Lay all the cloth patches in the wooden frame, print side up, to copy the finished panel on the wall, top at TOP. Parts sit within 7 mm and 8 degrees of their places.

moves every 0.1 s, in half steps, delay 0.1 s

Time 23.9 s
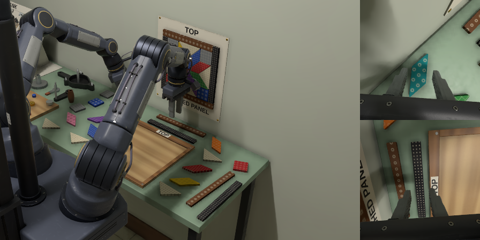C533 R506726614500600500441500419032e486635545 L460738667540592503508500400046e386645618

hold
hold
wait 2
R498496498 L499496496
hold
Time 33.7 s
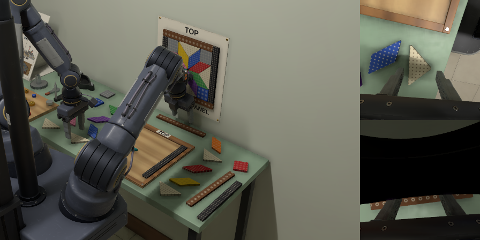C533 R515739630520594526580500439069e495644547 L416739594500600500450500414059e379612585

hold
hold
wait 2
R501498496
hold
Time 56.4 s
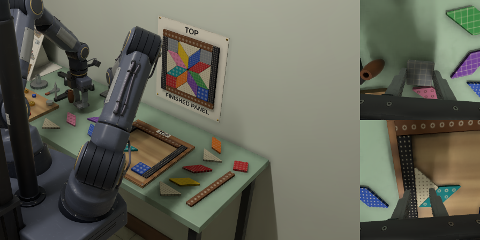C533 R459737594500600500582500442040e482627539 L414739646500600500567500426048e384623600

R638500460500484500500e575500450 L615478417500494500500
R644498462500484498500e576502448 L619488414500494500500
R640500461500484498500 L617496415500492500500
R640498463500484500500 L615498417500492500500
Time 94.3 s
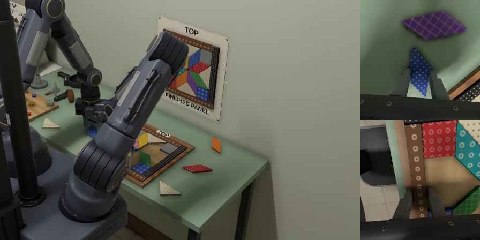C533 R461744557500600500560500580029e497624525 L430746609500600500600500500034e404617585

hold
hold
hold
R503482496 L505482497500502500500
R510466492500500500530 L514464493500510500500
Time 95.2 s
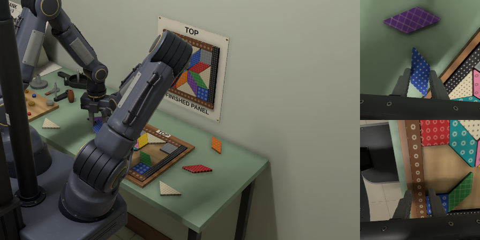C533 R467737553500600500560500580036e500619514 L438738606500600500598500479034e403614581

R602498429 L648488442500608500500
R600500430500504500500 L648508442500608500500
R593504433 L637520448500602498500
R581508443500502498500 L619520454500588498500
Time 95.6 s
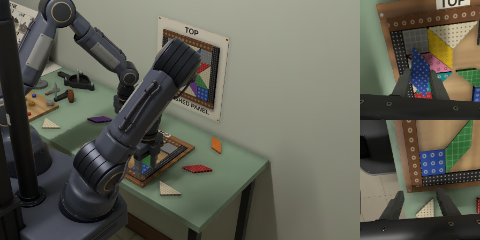C533 R487736539499600500562500578059e504616494 L467736595499600500558501418034e416620581

R560512455500502498500 L589520465500560498500
R538512471 L558518477500532498500
R517508485 L524510491
L507502497
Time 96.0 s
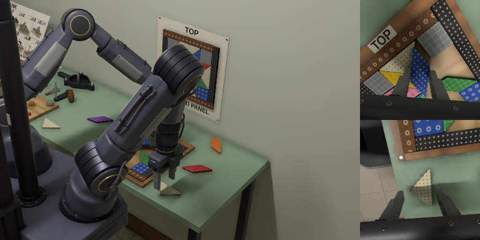C533 R500738530499600500563500577059e505616485 L486740588499600500517500401034e428630581

L498498500500500500500
hold
hold
hold
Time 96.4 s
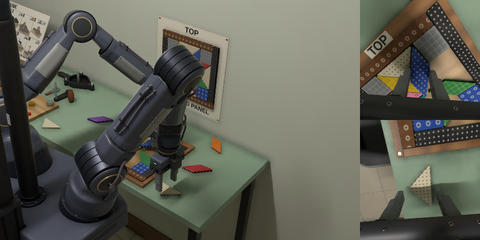C533 R501739529500600500563500577059e505616485 L488740587499600500514500401034e429630581

hold
R498498502 L496498501
R496498501 L495498503
hold
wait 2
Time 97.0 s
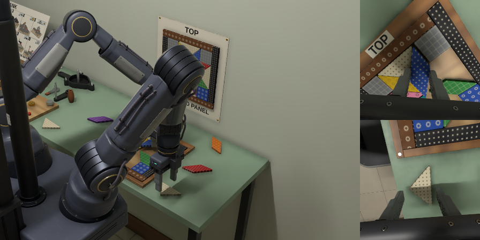C533 R501739529500600500563500577059e505616485 L488740588499600500514500401034e429630581

R498518500 L498504500
R496534499e531524529 L498510500498500498500
R496536499 L498514502
R498522500 L495512503
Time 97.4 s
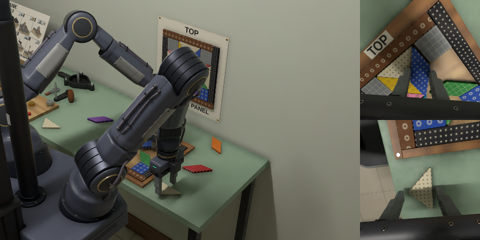C533 R501743529500600500563500577059e508618488 L488741588500600500514500401034e429631582

hold
hold
R498498500
R498500500500500500484 L498500500500500500510
L498500500500500500506
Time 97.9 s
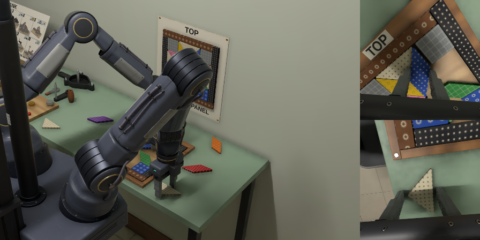C533 R501746529500600500563500577059e510620490 L488743588500600500514500401034e430632583

hold
hold
hold
hold
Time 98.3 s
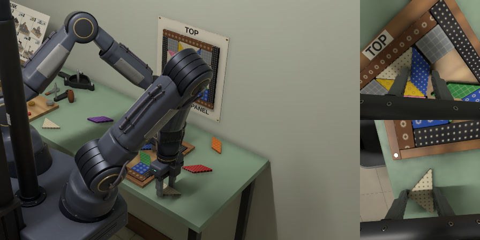C533 R501746529500600500563500577047e510620490 L488743588500600500514500401040e430632583

R498498500500500500495
hold
hold
R497480504 L494480501
R496464507500506500500 L486464507500500500507
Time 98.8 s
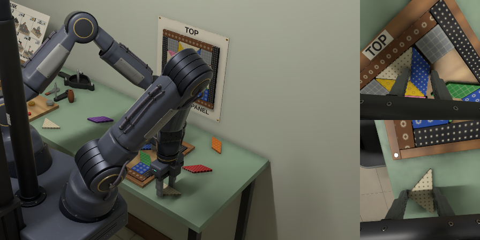C533 R501745529500600500563500577047e510620490 L488743588500600500514500401040e430632583

R491458523500526498500 L465460524500498500500
R487464542500548500500 L440470545500494500500
R483464566500570500500 L415482569500492500500
R478468577500582500500 L401494578500492500500
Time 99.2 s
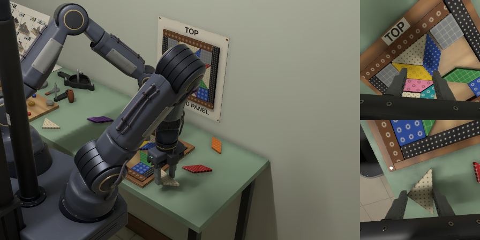C533 R499738536500600500580500560047e506616488 L479736595500600500517500401047e422626584

R477478583500590500500 L391500584500492500500
R478492581500592500500 L389500584500492500500
R480508582500592500500 L389498586500490500500
R480516582500592500500 L389498584502490502500
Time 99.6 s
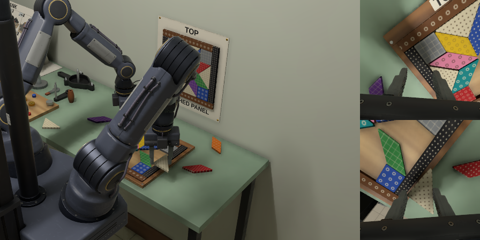C533 R495734553500600500600500500047e504617499 L457736612501600499522499403047e407622591

R481520576500584500500 L401504578502492502500
R483520566502576500500 L411508568500494500500
R489518547502550500500 L435512548500496500500
R492516531502528500500 L455512532
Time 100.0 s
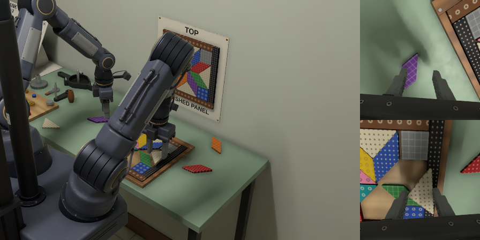C533 R491739568500600499584500446047e501620516 L438737628501600499528499404047e394621596

R497510514 L479508514
L493502505500498500500
R500498498500500498500
R498498498
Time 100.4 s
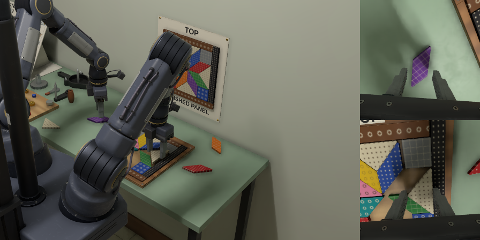C533 R491740571500600500580500440047e500622520 L433739631500600500529500404047e391622598

R498498498500500500500
hold
hold
hold
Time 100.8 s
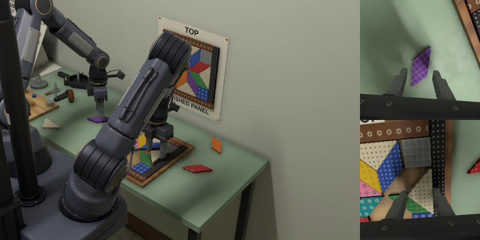C533 R491740571500600500580500440047e499622520 L434739631500600499529499404047e391622598

hold
L501498496
L501498494
R501500496
hold
R500498498
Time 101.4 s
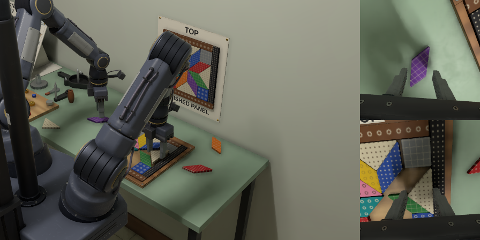C533 R491740571500600500580500440047e500622520 L434739630500600500529499404047e391622598

hold
R500500500 L498510500
R500506498 L498528500502500500500
R498512498 L496536499
R497514493 L498528498
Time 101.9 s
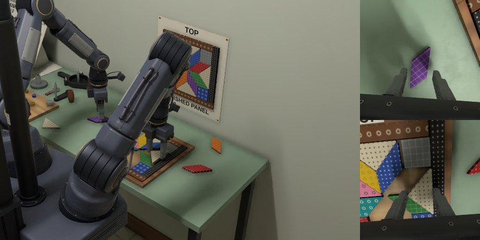C533 R491740571500600500580500440047e500622521 L434740630500600500529500404047e393623599

R497510493 L498514498
hold
R498502498e506504501
R498500498500500500510e506504499 L498500500500502500483
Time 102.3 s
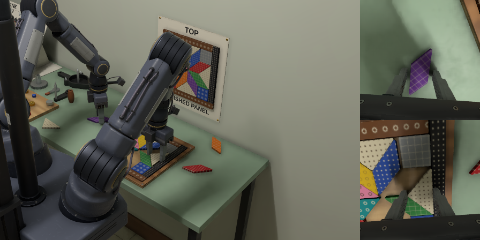C533 R491743570500600500580500440047e500623522 L433746630500600500529500404047e394625601

R498500498500500500505e504504499
L500498498500500500500
hold
L500498498
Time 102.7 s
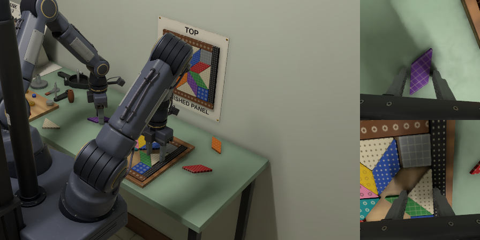C533 R491743570500600500580500440049e500624522 L433746630500600500528500404047e394626601

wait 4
L498498498500500500495
hold
hold
hold
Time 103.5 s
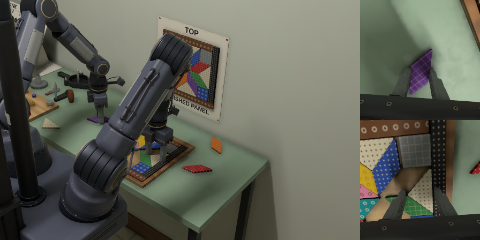C533 R491743570500600500580500440052e500624522 L433746630500600500529500404034e394625601

R502480500 L503482495500498500500
R511464504500498500494 L509464487500492500500
R534460515500492500500 L524456460500476500500
R558470526500484500500 L540462431500456500500
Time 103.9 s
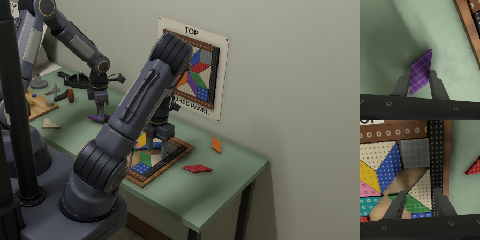C533 R492739571500600500581500441052e500622519 L435741629500600500533500405034e393624599

R584484537500476500500 L560466402500438500500
R603494547500470500500 L573466382500422500500
R612500551500466500500 L579478371500414500500
R612498553502466500500 L579492371500414500500
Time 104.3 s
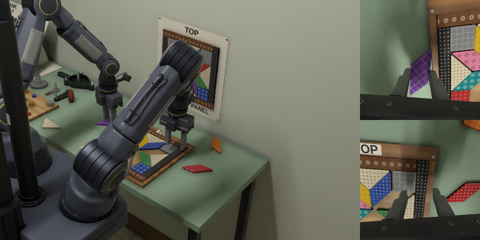C533 R510736580500600499590500456046e507627518 L448734608500600501572500431034e401617587

R608498552502466498500 L576506373500416500500
R610500553502466498500 L577516371498414500500
R601504547500470498500 L571520382498420500500
R591508543500474498500 L564520394500430500500
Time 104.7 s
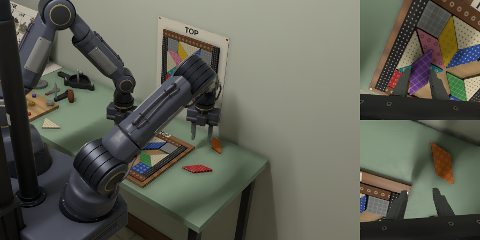C533 R533736590499600500598501479046e516638522 L464736582499600500599501484034e416615569

R563512531500482498500 L546518424500452498500
R541514520500490498500 L529516449500474498500
R518508512 L511510476
hold
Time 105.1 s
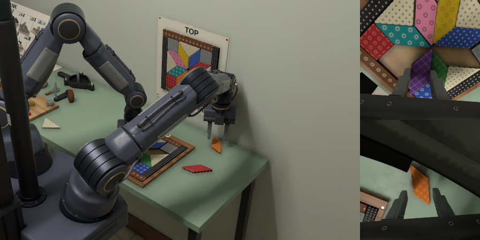C533 R546739596500600500600500490046e520649528 L473740568499600501599501513034e427618555

L498498498
hold
L498498500
hold
L498498502
R496498501 L497498504
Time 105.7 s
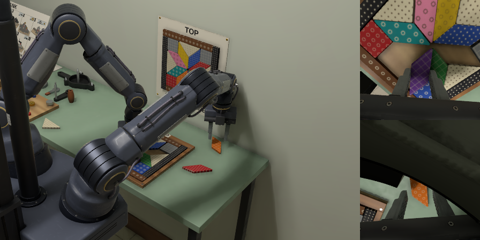C533 R546739596500600500600500490046e520650529 L473740567499600500599501513034e428619554

hold
hold
hold
R496516499 L498504500
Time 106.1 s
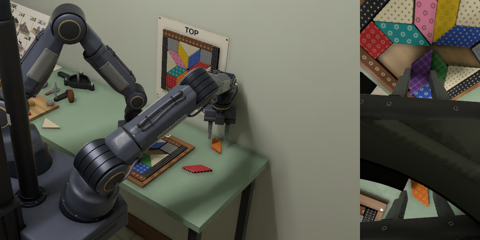C533 R546739597500600500599500490046e520650529 L473740568499600500599501513034e427619555

R496534497 L498510500498498498500
R496536497 L500514498
R498522498 L500514498
R496508499 L500508498
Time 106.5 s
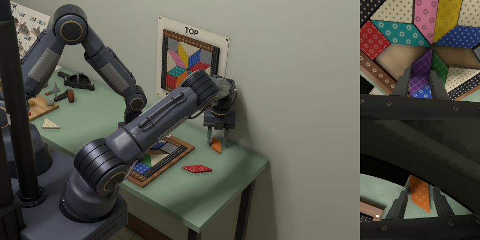C533 R546745597500600500599500490046e520653530 L473742568500600500599500514034e428620555

hold
R498498500
hold
R498498500500500500484 L498500500500500500510
L498500500500500500506
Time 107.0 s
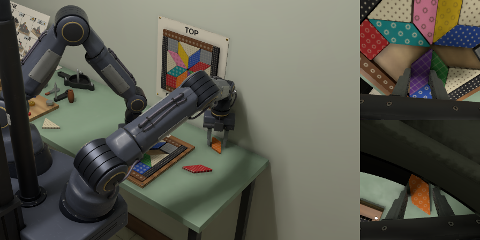C533 R546746597500600500599500490046e521653530 L473743568500600500599500514034e429620556

hold
L498498500
hold
hold
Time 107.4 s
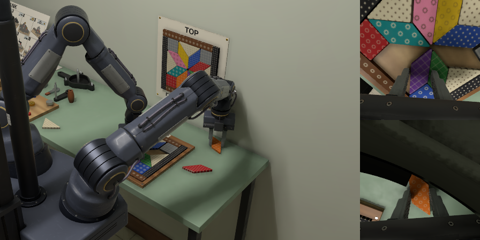C533 R546746597500600500599500490034e521653530 L473743568500600500599500514040e429620556

R498498500500500500495
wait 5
L498498498
hold
hold
L498500500
hold
R495488497e505500493 L496490501
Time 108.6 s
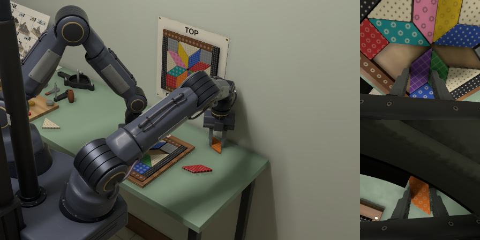C533 R546746597500600500599500490034e521653530 L473743567500600500599500514040e429620555

R489472494e502486488 L491472502
R473460491500508500500 L473462511500496500520
R451460488500522500500 L445466528500488500500
R422462484500536500500 L415478546500480500500
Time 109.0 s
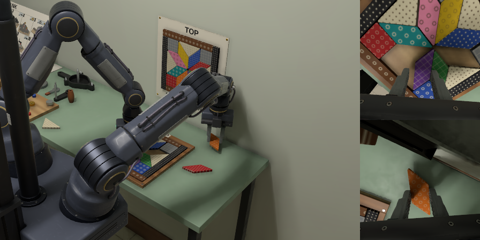C533 R542740595500600500599500486034e520650528 L470738569500600500599500516040e426617555

R397464475500548500500 L390488560500474500500
R383470471500554500500 L377496565500472500500
R380482468500556500500 L370498570502470502500
R380492468500556500500 L372500568502470502500
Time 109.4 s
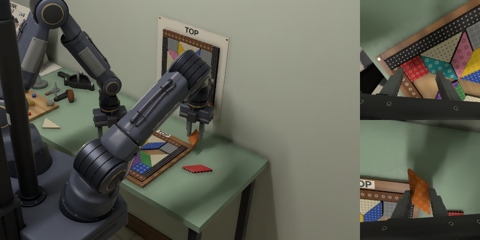C533 R522734590501600500589500454034e513636524 L448736581501600499594500534060e413611561

R378498467500558502500 L372500570500468500500
R378498467500558502500 L372500570500468500500
R378500467500558502500 L370498570502470500500
R382504468500556500500 L375498567502472502500
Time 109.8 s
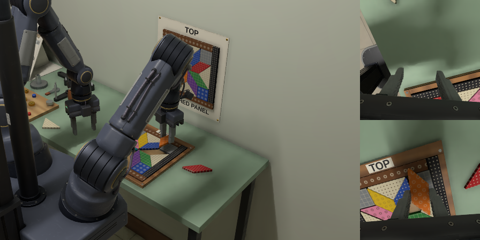C533 R497734584500600500563500423034e501625524 L422736596501600499584500554060e398608569

R380512466500556500500 L372498568500470502500
R388518469500552500500e439484520 L381502566500472502500
R396522471500550502500 L390506562502474502500
R417520475500538502500 L411510549502480502500
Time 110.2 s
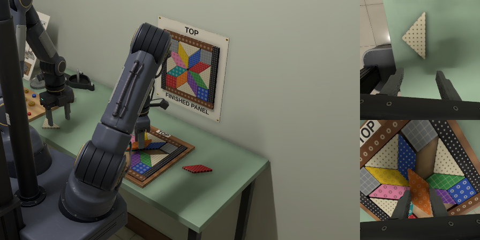C533 R473737578501600500529500404034e487619527 L396736609501600499572500570060e384608576

R442516482500524500500 L438512535502488500500
R467512489 L465512520502494500500
R487506493500504500500 L486506507
hold
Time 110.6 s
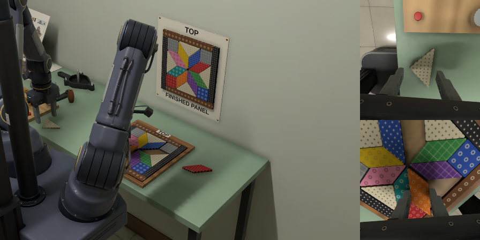C533 R462740575501600500514500401034e478618530 L385739616501600500565500576060e379610581

R500498498
hold
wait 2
R503500496 L503498496
hold
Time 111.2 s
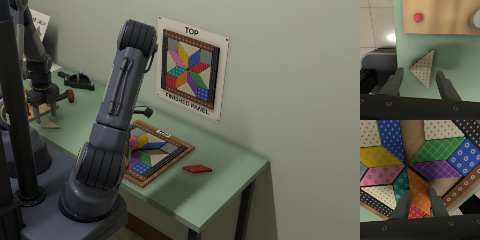C533 R462740575501600500514500401034e478618531 L385739616500600500565500576060e379610581

hold
hold
R500504498 L503518496
R500508498 L503534496
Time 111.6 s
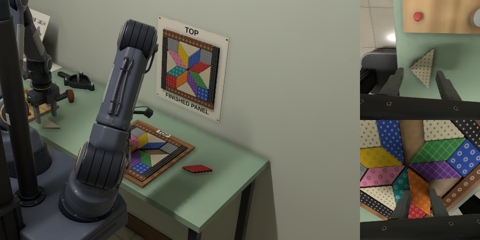C533 R463740574501600500514500401034e478618531 L385739616500600500565500576060e379610581

R502514500500500502500 L501534496
R500514500 L500522498
R500508500 L501510496500500500500
hold
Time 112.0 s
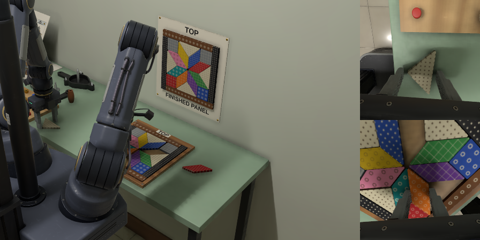C533 R463743575500600500514500401034e478620532 L385745616500600500566500576060e382613587

hold
R500500498500500500510 L500498498500500500483
R500500498500500500506
hold
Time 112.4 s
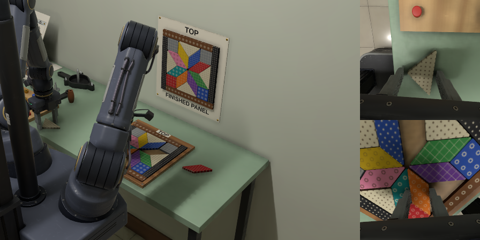C533 R463743575500600500514500401034e478620533 L386746616500600500566500576060e383614588

hold
hold
hold
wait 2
R503480496 L503480496500502500500
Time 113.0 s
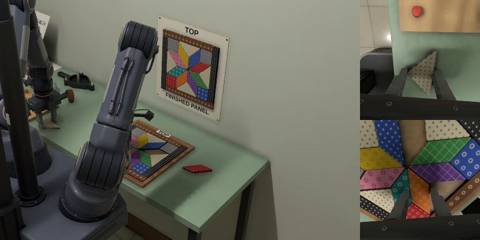C533 R463743575500600500514500401040e478620533 L386746616500600500566500576047e383614588

R507464495502500500507 L507464493500508500500
R520462492 L526458481500528500500
R537470489500498500500 L545462468500552500500
R554484486 L565464458500574500500
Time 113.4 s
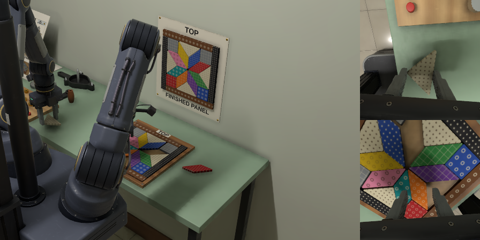C533 R465737574500600500514500401047e480617528 L389739613500600500575500566047e381610582

R567492483500496500500 L580466447500590500500
R571498480 L587476442500598500500
R571498482500496498500 L587488444500598500500
R571500482 L585496443500600500500
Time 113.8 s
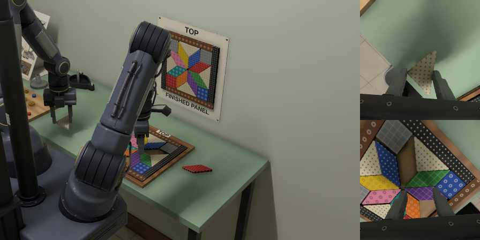C533 R479736571500600500516500401047e487616522 L405734603500600500600500508047e380607574

R571500482500498500500 L585498443500598500500
R571500482500498500500 L585500443498598498500
R571498482500496500500 L587500444498598498500
R569498483 L587500444498598500500
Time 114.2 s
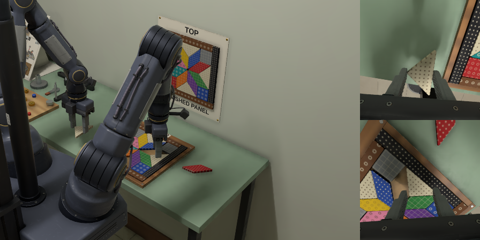C533 R494736568500600500518500402047e493617518 L423734592500600500581500441047e387607574

R569498483500498500500 L587498442500600500500
R571500482500498498500 L587500444500600498500
R569500481500496498500e533512478 L582504445498596498500
R569498483 L584510445498596500500
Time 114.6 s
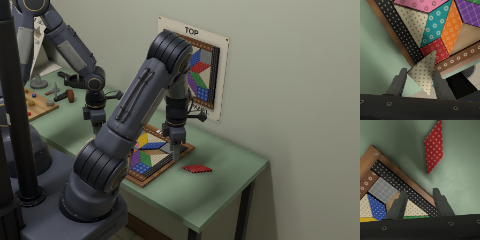C533 R508736564500600500520500402047e499618513 L441734581500600501522501403047e397610575

R571498484500498500500 L585516443500598500500
R565502482500498500500 L580520447500592498500
R554508484 L566520454500578498500
R541512490 L549518467498554500500
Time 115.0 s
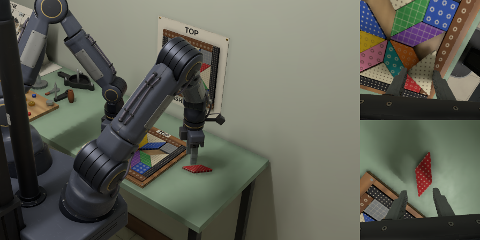C533 R521736561500600500522500402047e506621509 L456737571500600500463500407047e410615577

R526514493 L531516478500528500500
R511508496500498498500 L514510491500510498500
R502502498
hold
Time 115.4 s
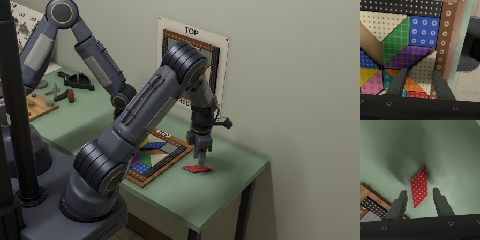C533 R528739560500600500523500403047e508623509 L464740566500600500440500420047e418620578

hold
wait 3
R496498501 L496500501
hold
hold
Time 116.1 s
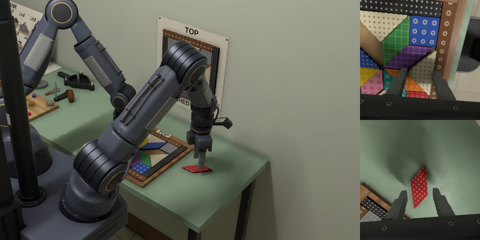C533 R527739560500600500523500403047e508623509 L464740566500600500440500420047e418620578

hold
R496518499 L498504498
R496534499500500502500 L498508498
R496536499 L500512500500500502500
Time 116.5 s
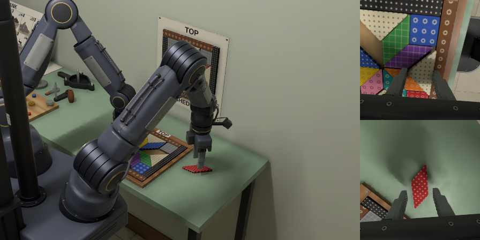C533 R527740560500600500523500403047e509624510 L464741566500600500440500420047e418620578

R498520502500500500500 L500512500
R498508500 L498508500
hold
hold
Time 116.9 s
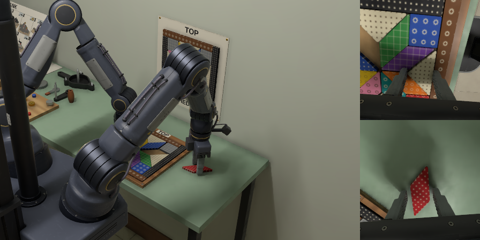C533 R527745560500600500523500403047e510626513 L464743566499600500440500420047e420621578

R498498500500500500483 L498498500500500498510
L498498500500500500505
hold
hold
